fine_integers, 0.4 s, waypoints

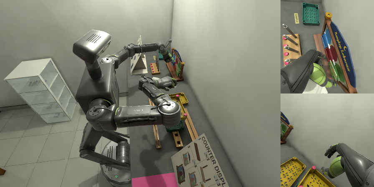R 459 73 280, 53 14 -83, 81 21 55, 39, tips 15 20 124, 23 74 125, 7 74 125, -10 40 66, -21 39 59. L 618 560 162, 60 -49 -63, -4 -81 59, 58, tips 15 3 124, 15 -97 125, 6 -43 74, -10 -40 66, -22 -39 60. Base. Camera 237 -625 925, 1 72 -69, 99 -9 -8
45864,7307,27990,16530,21471,6443,3924,1461,1987,12403,2339,7403,12516,662,7417,12541,-1001,3999,6589,-2110,3887,5937,61777,56017,16190,23926,2173,8137,5781,1514,277,12422,1472,-9667,12521,608,-4340,7424,-1005,-4025,6565,-2156,-3929,5960,0,0,0

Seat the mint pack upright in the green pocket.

45871,7298,27984,16530,21471,6439,3936,1473,1974,12402,2337,7407,12514,659,7422,12538,-1015,3956,6527,-2094,3903,5857,63236,55983,15062,24234,2426,8239,4983,1523,6,12404,1474,-9392,12507,610,-4345,7444,-1001,-4022,6578,-2107,-3929,5957,3,2,1
